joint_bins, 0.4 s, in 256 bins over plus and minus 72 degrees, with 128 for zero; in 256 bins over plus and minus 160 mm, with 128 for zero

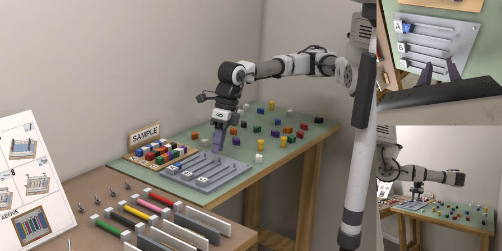R joints 33 81 -92 129 -97 80 60, 543 251 67, -5 23 -97, 59 -78 -22, 35. Torso joints 622. Base. Camera -589 1162 701, 76 -54 -36, -57 -82 1

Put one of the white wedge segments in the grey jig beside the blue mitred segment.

141 132 126 141 128 137 194 81 126 128 128 128
